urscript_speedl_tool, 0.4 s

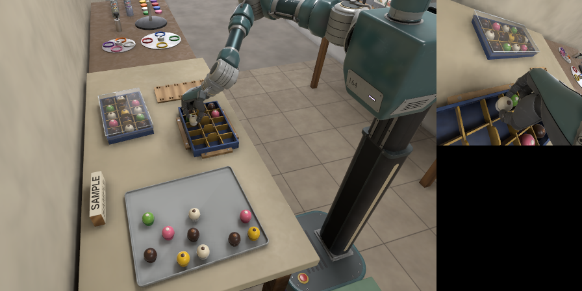R -86 641 837, -3 100 1, -88 -3 47, 14, tips 15 27 124, 15 66 125, 7 44 65, -10 41 58, -22 41 52. Base. Camera 1559, 0 68 73, 100 0 0

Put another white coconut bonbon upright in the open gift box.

speedl(in_tool([-0.002, -0.001, 0.014, 0.00, 0.00, 0.00]), a=5)
rq_move(255)
set_thumb([0.000, 0.000, 0.000])
set_index([0.000, 0.000, 0.000])
set_middle([0.000, 0.000, 0.000])
set_ring([0.000, 0.000, 0.000])
set_little([0.000, 0.000, 0.000])
set_base([0.000, 0.000, 0.000])
